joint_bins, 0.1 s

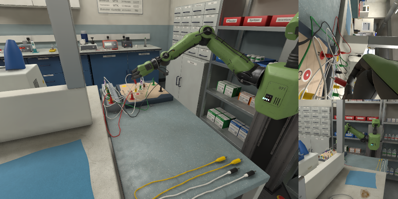R joints -30 135 89 -9 75, 659 -489 124, 55 -62 -55, 79 60 11, 0, tips 17 37 106, 19 53 108, 6 45 63, -10 43 56. Torso joints 466. Base. Camera 960 307 411, -41 -79 -45, -89 46 1

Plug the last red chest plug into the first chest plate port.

127 128 128 128 128 0 128 128 128 128 128 128 128 128 128 128 128 128 128 128 128 128
